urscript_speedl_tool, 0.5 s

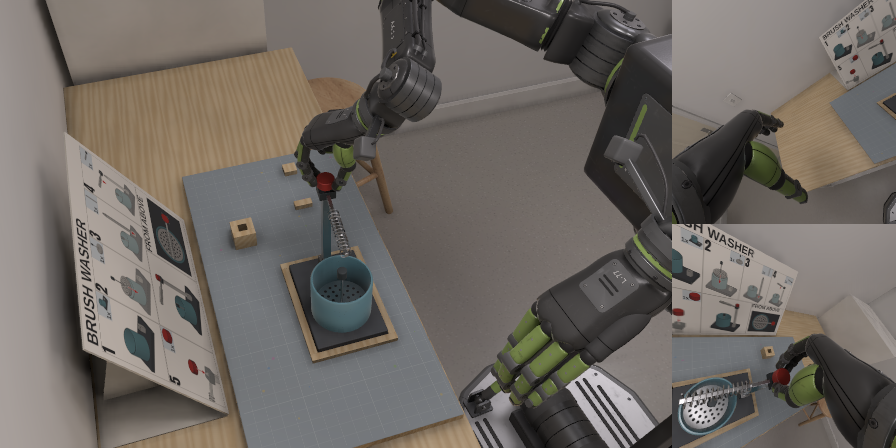R -12 752 761, -3 100 1, -91 -4 40, 20, tips 15 30 125, 23 64 125, 6 66 125, -10 43 56, -22 42 51. L 220 610 374, 0 100 0, 93 0 38, 96, tips 15 12 123, 21 -106 124, 4 -106 125, -13 -107 122, -28 -104 102. Camera 1010, 0 75 67, 100 0 0

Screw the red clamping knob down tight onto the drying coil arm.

speedl(in_tool([0.000, 0.000, 0.000, 0.00, 0.03, -1.14]), a=5) # right
rq_move(158) # right
set_thumb([-0.001, -0.033, 0.004]) # right
set_index([0.001, 0.024, 0.002]) # right
set_middle([-0.001, 0.020, 0.004]) # right
set_ring([0.001, -0.003, 0.012]) # right
set_little([-0.001, -0.002, 0.006]) # right
speedl(in_tool([0.000, 0.000, 0.000, 0.00, 0.00, 0.00]), a=5) # left
rq_move(0) # left
set_thumb([0.000, 0.000, 0.000]) # left
set_index([0.000, 0.000, 0.000]) # left
set_middle([0.000, 0.000, 0.000]) # left
set_ring([0.000, 0.000, 0.000]) # left
set_little([0.000, 0.000, 0.000]) # left
